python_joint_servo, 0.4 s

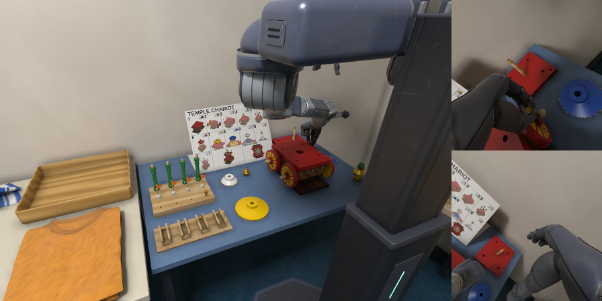R joints 64 80 -55 96 72 -90 14, 513 -322 403, 0 0 -100, 99 17 0, 96, tips 15 -12 123, 21 106 124, 4 106 125, -13 107 122, -28 104 102. L joints -41 64 -80 30 31 -55 75, 478 -284 78, 0 -3 -100, -97 25 -1, 4, tips 15 -36 124, 24 -54 126, 7 -55 125, -10 -43 56, -22 -42 51. Torso joints 659. Base. Camera -343 458 625, 82 -30 -49, -35 -94 -2
right.servo_j([1.119, 1.397, -0.960, 1.684, 1.261, -1.566, 0.238])
right.gripper.move(0.096)
right.move_thumb(0.015, -0.012, 0.123)
right.move_index(0.021, 0.106, 0.124)
right.move_middle(0.004, 0.106, 0.125)
right.move_ring(-0.013, 0.107, 0.122)
right.move_little(-0.028, 0.104, 0.102)
left.servo_j([-0.717, 1.125, -1.394, 0.517, 0.538, -0.963, 1.308])
left.gripper.move(0.004)
left.move_thumb(0.015, -0.036, 0.124)
left.move_index(0.024, -0.054, 0.126)
left.move_middle(0.007, -0.055, 0.125)
left.move_ring(-0.010, -0.043, 0.056)
left.move_little(-0.022, -0.042, 0.051)
torso.move(0.659)
base.move(0.000, 0.000, 0.000)

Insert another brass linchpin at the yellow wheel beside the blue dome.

left.servo_j([-0.725, 1.120, -1.392, 0.502, 0.536, -0.952, 1.308])
left.gripper.move(0.000)
left.move_thumb(0.016, -0.052, 0.118)
left.move_index(0.021, -0.045, 0.122)
left.move_middle(0.006, -0.047, 0.121)
left.move_ring(-0.010, -0.043, 0.055)
left.move_little(-0.021, -0.042, 0.051)
